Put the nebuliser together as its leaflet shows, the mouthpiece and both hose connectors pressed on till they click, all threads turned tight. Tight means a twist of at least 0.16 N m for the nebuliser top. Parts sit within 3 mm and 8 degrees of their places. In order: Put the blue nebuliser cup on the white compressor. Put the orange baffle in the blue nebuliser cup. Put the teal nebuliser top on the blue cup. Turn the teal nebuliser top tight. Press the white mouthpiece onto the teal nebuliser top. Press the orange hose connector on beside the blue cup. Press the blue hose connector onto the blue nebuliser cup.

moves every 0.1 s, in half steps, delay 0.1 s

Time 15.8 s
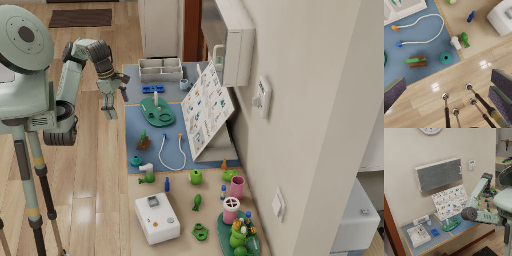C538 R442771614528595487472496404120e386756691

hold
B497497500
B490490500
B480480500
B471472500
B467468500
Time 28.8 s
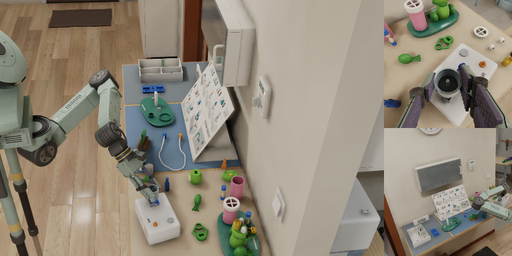C538 R478802541562572468454501411039e422765648

R500510500
R500512500
R500512500
R500512500
R500512500
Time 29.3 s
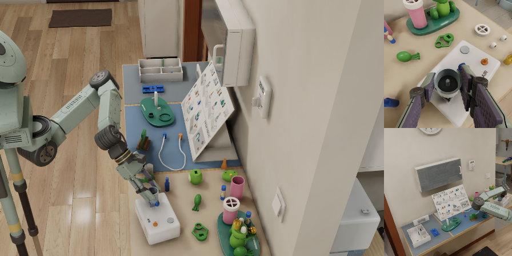C538 R478805541562572468454501411039e423766649

R500510500
R500506500
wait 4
R500502500
hold
hold
R500502500500500500513
hold
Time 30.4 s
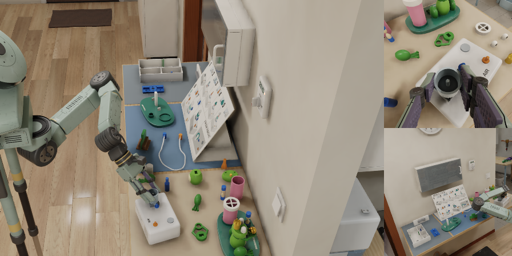C538 R478807541562571468454501411039e423767649

R500502500
hold
hold
hold
R496486504
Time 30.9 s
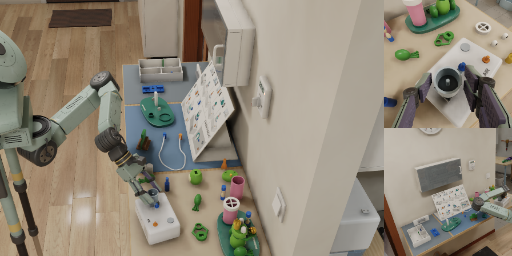C538 R478807541562571468454501411052e423767649

R488462510
R495446524500492502500
R516444545502480504500e482482505
R545456566502468504500e500506502
R573476583502456506500e506506498
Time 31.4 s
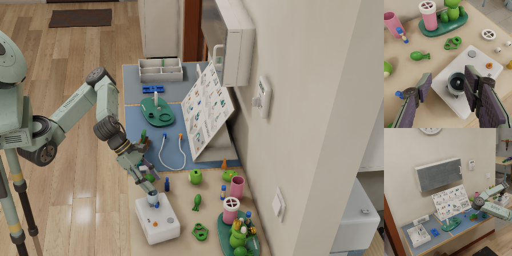C538 R479796548564573475463501407052e419763650

R592496592502448506500e506492492
R598508594502446506500e523510485
R598516590502446506500e535520479
R599522586500446508500
R599524584500446506500
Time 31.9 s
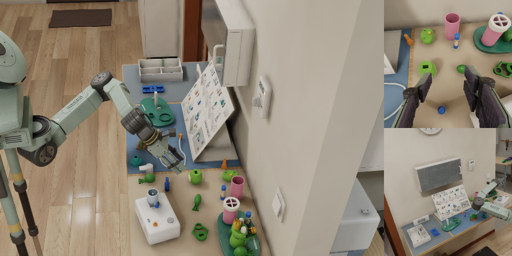C538 R503796572563577506509500400052e424767648

R599526584500446504500
R599530584498446504500
R601534582498446506500
R589532574498452504500
R578528561498460502500
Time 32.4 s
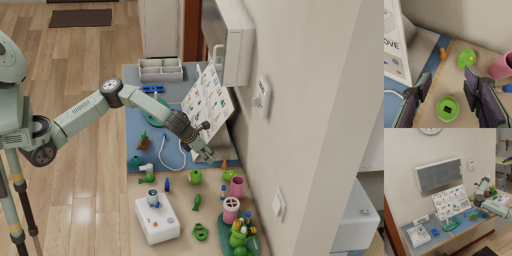C538 R530804594547582532555501416052e434767637

R566526553498470500500
R554526542500482500500
R537520528500492498500
R518510511
hold
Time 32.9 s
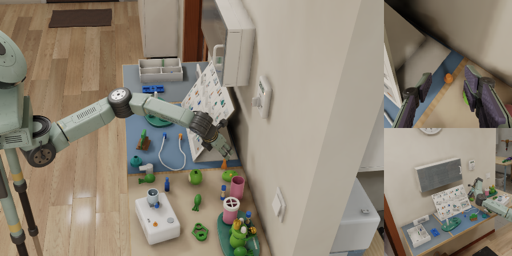C538 R543810606539583539571500429052e443772627

hold
hold
R500500500500500500476
hold
hold
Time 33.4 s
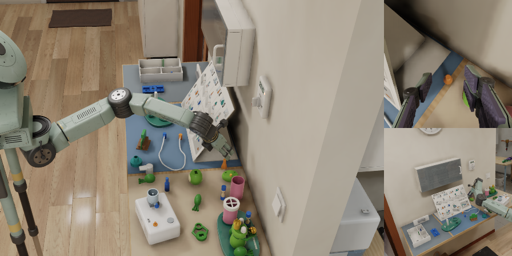C538 R544810606540583539570500429049e443772628

hold
hold
hold
R502508502
R506524506
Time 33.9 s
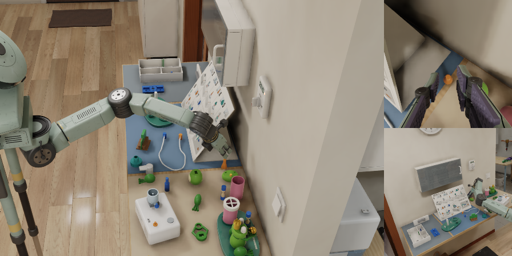C538 R544810606540583539570500429028e443772628

R510538508
R510544510
R508540508
R506530506
R504520504
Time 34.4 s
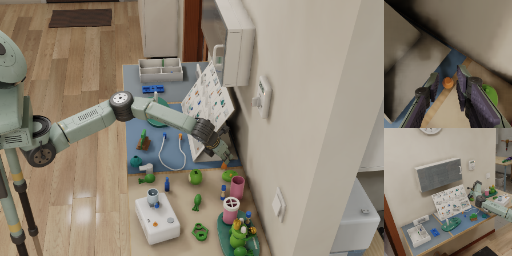C538 R546820608540583539570500429028e443777628

hold
hold
hold
hold
R500500500502500500481
hold
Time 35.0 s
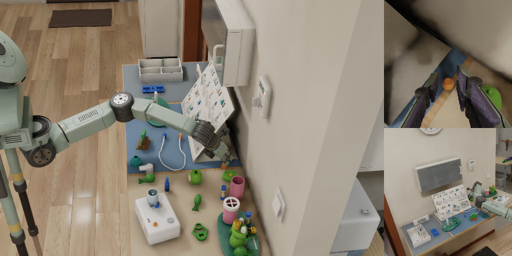C538 R546822608540583539570500429028e444778629

hold
hold
hold
hold
R500496500
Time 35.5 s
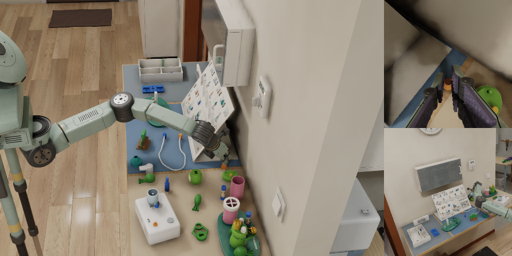C538 R546822608540583540570501429011e444778628

R494478494500500500497
R483458481500504500500
R458444458500514500500
R434440437500524500500
R423446425500528500500
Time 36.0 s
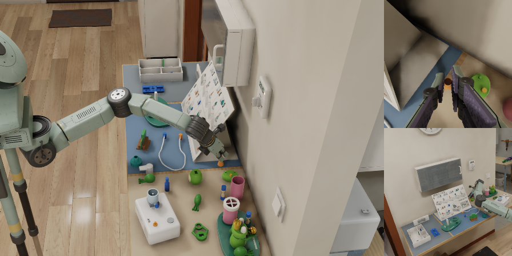C538 R540813602543582537565500424011e441773630

R415450417498532502500e471474527
R413454414500532502500e475478521
R413458414500532502500
R413460412500532502500
R411462412500532502500
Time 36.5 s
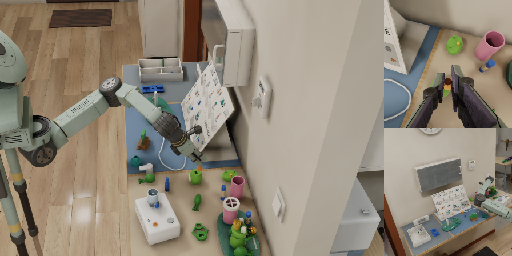C538 R517800580552582523541500409011e434766637

R410464410500532502500
R410468410498532502500
R412472410498532502500
R410474408500532502500
R417480417500528502500e513488475
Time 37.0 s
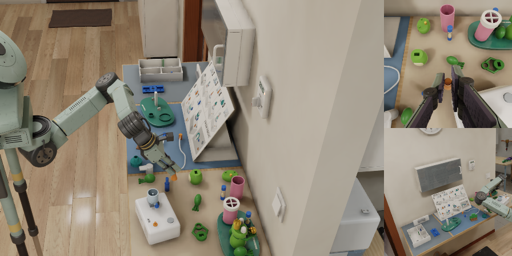C538 R493791556556582507512500401011e431760636

R429488429500522502500e515494475
R446502446500514502500
R462510460498508502500
R481508479498504502500
hold
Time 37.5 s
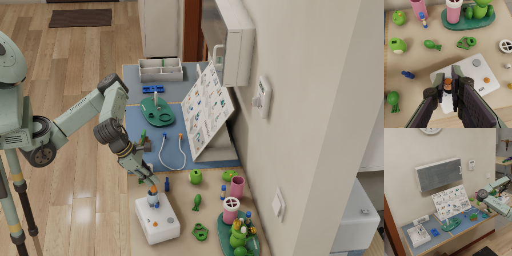C538 R478790541556583499497500400011e434757630

R500500500
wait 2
R502502500502500498500
R502504498
R500508498
R498510500
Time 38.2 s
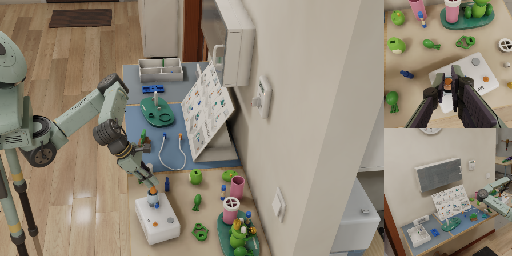C538 R478790540557582499497501400011e435757629

R500512500
R500512500
R500512500
R500512500
R500512500
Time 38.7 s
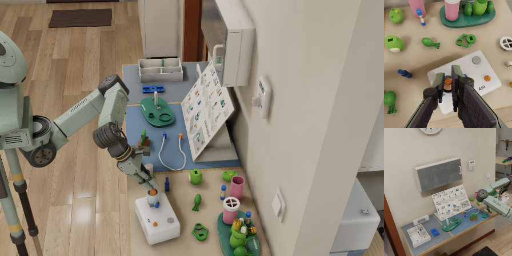C538 R478793540557582499497501400011e435758629

R500510500
R500510500
R500512500
R500512500
R500512500
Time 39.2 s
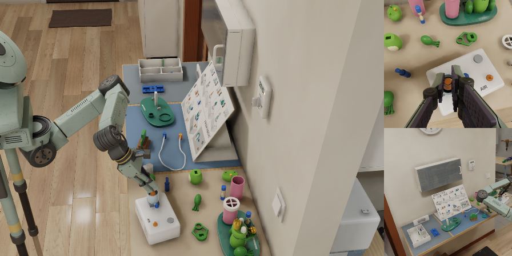C538 R478796540557582499497501400011e436759630

R500510500
R500506500
hold
hold
R500502500502500500540
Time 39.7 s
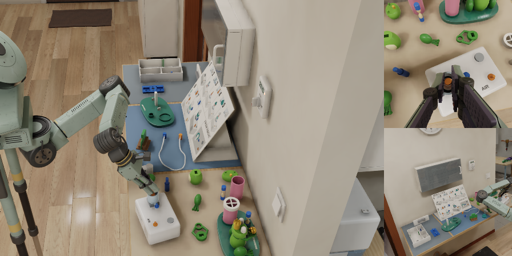C538 R478798540557582499497501400011e436760630

R500500500502500500540
R500500500500500500540
R500500500498500500540
R502502500500500500537
hold
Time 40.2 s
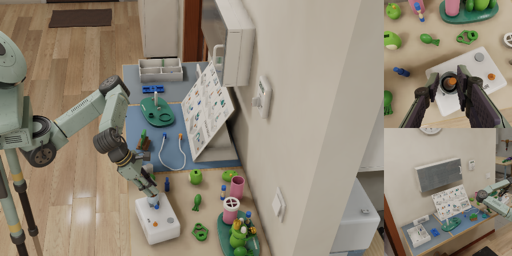C538 R478798540557582499497501400033e436760630

R500500500
hold
hold
hold
R498494500
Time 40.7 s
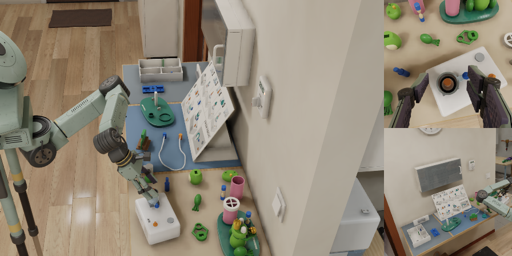C538 R478798540557582500497502400062e436760630

R492476504500498500500
R483466515500492502500
R478474539500480508500
R475490563497464514500
R473506585495448520500
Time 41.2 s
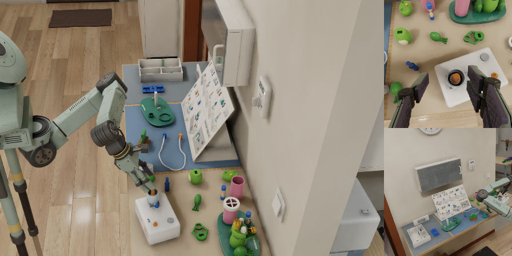C538 R474793546553585505507501400062e433757631

R470518599493436524500e472502537
R468526607491428526500e468510547
R467532611487426525500e460518556
R470536609485426523500e449524564
R472540607481424521500e441532570
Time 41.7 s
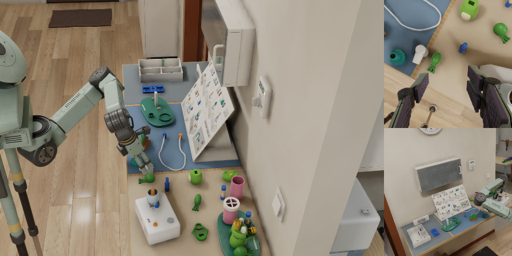C538 R466799573525595520563500423062e424758643

R472542605479424517500e431540573
R474542597477430513500e417528567
R476540587480438509500e406508556
R481536571482446505500e416508543
R486534559484456503500
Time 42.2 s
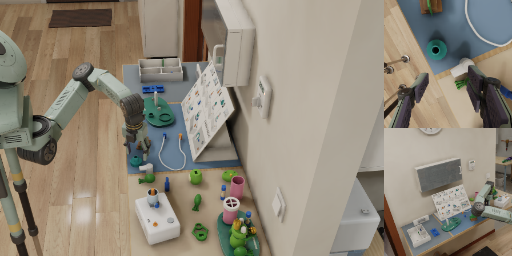C538 R459810599502600509597500477062e403765661

R490532548488468502500
R490534538492478502500
R493532528496486500500
R497518514
hold
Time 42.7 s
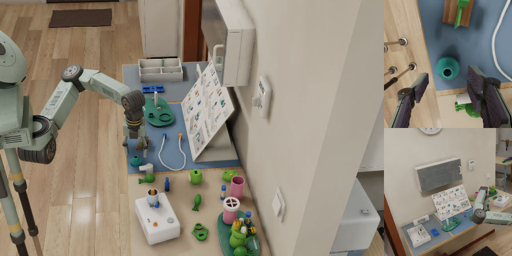C538 R456818610500600500600500501062e390772668

hold
hold
hold
R500516500
R500534500
R500544500
